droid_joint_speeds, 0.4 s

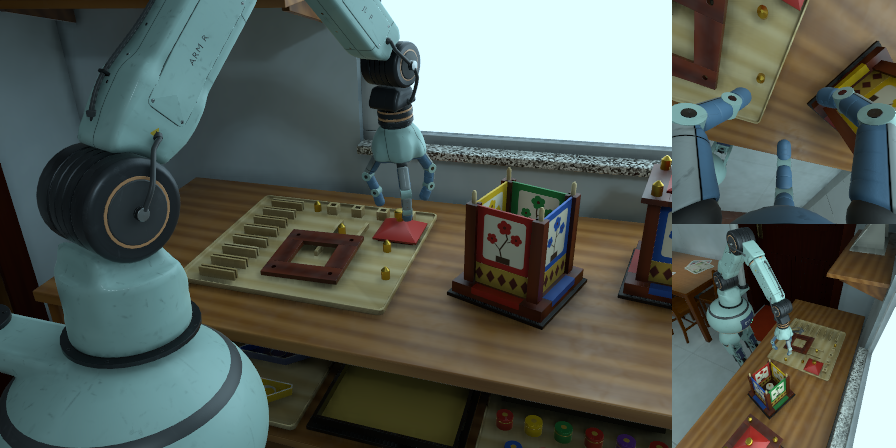R joints 21 34 99 -1 39 77, 497 -196 162, 5 -6 -100, -12 -99 5, 76, tips 0 -46 147, 40 23 147, -40 23 147. Torso joints 322. Base. Camera -532 -498 660, 82 35 -45, 36 -93 -6

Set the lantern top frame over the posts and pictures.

[-0.42, 0.11, 0.22, -0.08, -0.36, 0.28, 0.46, 0.000, 0.000, 0.000, 0.000, 0.000, 0.000, 0.000, 0.000, 0.000, 0.000, 0.000, 0.000, 0.000]
